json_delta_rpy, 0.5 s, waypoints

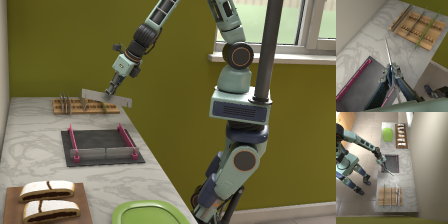R 487 211 139, 49 -9 -87, -19 -98 0, 2. Camera -32 1671 567, 18 -94 -30, -97 -21 8

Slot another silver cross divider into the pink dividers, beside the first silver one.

{"arm": {"position": {"x": -57.2, "y": 162.0, "z": -20.5}, "rotation": {"roll": 0.3, "pitch": 0.2, "yaw": 34.0}, "grip": 0.00}}
